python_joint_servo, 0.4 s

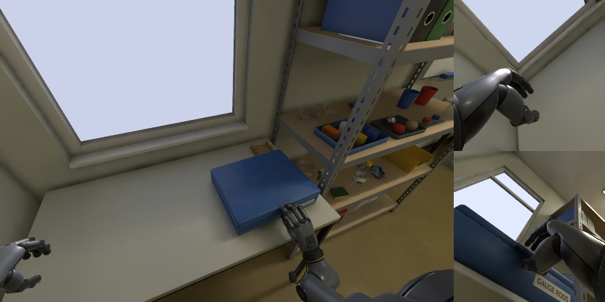R joints -27 32 -20 86 34 67 -8, 415 -374 874, 99 0 -17, 17 1 99, 30, tips 17 24 123, 26 70 125, 6 70 125, -15 70 121. L joints -20 16 6 139 23 -65 -2, 463 319 995, 30 -3 -95, -95 11 -30, 40, tips 16 -19 123, 26 -75 125, 6 -75 125, -15 -75 121. Torso joints 736. Base. Head -22 40. Camera 129 -32 1500, 71 -29 -64, -38 -93 0
right.servo_j([-0.475, 0.559, -0.350, 1.505, 0.587, 1.171, -0.148])
right.gripper.move(0.030)
right.move_thumb(0.017, 0.024, 0.123)
right.move_index(0.026, 0.070, 0.125)
right.move_middle(0.006, 0.070, 0.125)
right.move_ring(-0.015, 0.070, 0.121)
left.servo_j([-0.352, 0.282, 0.106, 2.426, 0.404, -1.128, -0.041])
left.gripper.move(0.040)
left.move_thumb(0.016, -0.019, 0.123)
left.move_index(0.026, -0.075, 0.125)
left.move_middle(0.006, -0.075, 0.125)
left.move_ring(-0.015, -0.075, 0.121)
torso.move(0.736)
base.move(0.000, 0.000, 0.000)
head.move(-0.385, 0.698)

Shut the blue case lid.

right.servo_j([-0.520, 0.564, -0.345, 1.540, 0.581, 1.174, -0.148])
right.move_middle(0.006, 0.070, 0.124)
left.move_middle(0.006, -0.076, 0.125)
